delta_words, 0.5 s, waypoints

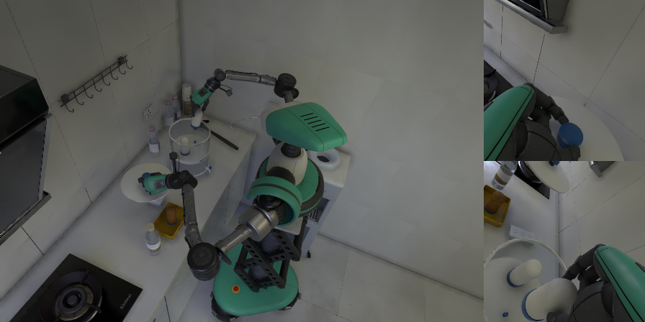R -118 997 1246, -17 98 7, -70 -7 -71, 26, tips 15 18 124, 14 73 125, 7 45 63, -10 43 55, -22 42 50. L -287 1021 831, -45 58 68, 84 1 55, 17, tips 15 -25 124, 15 -69 126, 6 -45 63, -10 -43 56, -22 -42 51. Base. Camera 1366, 8 73 68, 99 -11 0

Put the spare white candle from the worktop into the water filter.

R left 3 down 14 tipaway 5 ccw 32 tipright 3 close 15t505545483i508457481m500500500r500500500l500500500 L up 1 close 15t502482495i502517496m500500500r500500500l501500500 B500500500
